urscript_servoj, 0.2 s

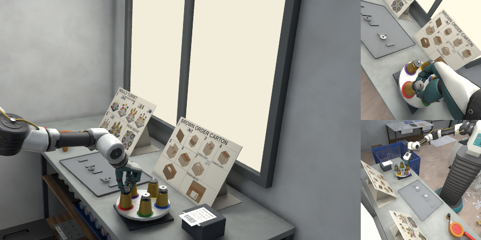R joints -6 66 78 80 -45 -22, 398 -606 132, -1 1 -100, 100 7 -1, 19, tips 11 30 123, 24 62 125, 6 66 125, -10 41 62, -21 40 56. Torso joints 438. Base. Camera -552 -1465 827, 79 53 -31, 57 -82 7
servoj([-0.0985, 1.1460, 1.3603, 1.4030, -0.7797, -0.3755])
rq_move(204)
set_thumb([0.011, 0.030, 0.123])
set_index([0.024, 0.062, 0.125])
set_middle([0.006, 0.066, 0.125])
set_ring([-0.010, 0.041, 0.062])
set_little([-0.021, 0.040, 0.056])
set_torso([0.438])
set_base([0.000, 0.000, 0.0000])

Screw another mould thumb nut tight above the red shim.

servoj([-0.2097, 1.1460, 1.4784, 1.0512, -0.6918, 0.1821])
rq_move(243)
set_thumb([0.020, 0.063, 0.109])
set_index([0.021, 0.046, 0.119])
set_middle([0.005, 0.047, 0.117])
set_ring([-0.010, 0.041, 0.059])
set_little([-0.021, 0.040, 0.054])
